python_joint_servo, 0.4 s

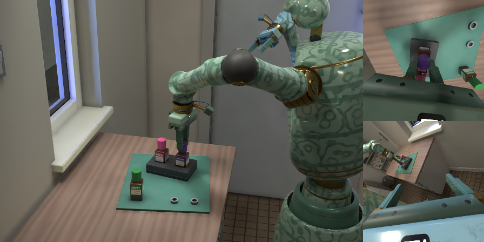R joints 37 44 20 137 -116 115 -20, 411 -224 285, 37 78 -51, 71 -59 -39, 110. L joints -13 121 11 119 -93 72 -166, 433 385 121, -1 0 -100, 1 100 0, 28. Torso joints 211. Base. Camera -186 1610 849, 41 -81 -43, -89 -46 1
right.servo_j([0.644, 0.761, 0.349, 2.388, -2.024, 2.006, -0.348])
right.gripper.move(0.110)
left.servo_j([-0.224, 2.107, 0.190, 2.074, -1.625, 1.262, -2.893])
left.gripper.move(0.028)
torso.move(0.211)
base.move(0.000, 0.000, 0.000)

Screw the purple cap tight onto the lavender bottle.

right.servo_j([0.643, 0.761, 0.350, 2.388, -2.023, 2.006, -0.349])
left.servo_j([-0.218, 2.101, 0.189, 2.077, -1.628, 1.255, -2.910])
left.gripper.move(0.041)
